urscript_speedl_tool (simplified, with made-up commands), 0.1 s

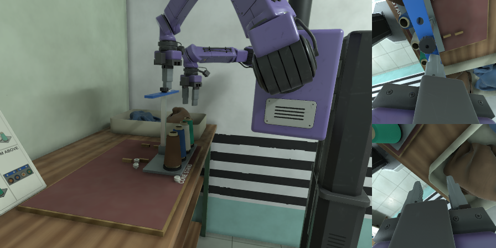R 23 154 1074, 0 100 0, -69 0 73, 50. L -66 67 867, -1 100 1, -74 -1 67, 0. Base. Camera 341, 1 23 97, 100 -3 0

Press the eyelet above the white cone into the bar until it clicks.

right: speedl(in_tool([0.000, 0.000, 0.000, 0.00, 0.00, 0.00]), a=5)
right: rq_move(118)
left: speedl(in_tool([0.000, -0.005, -0.045, 0.00, 0.00, 0.00]), a=5)
left: rq_move(255)
set_base([0.000, 0.000, 0.00])
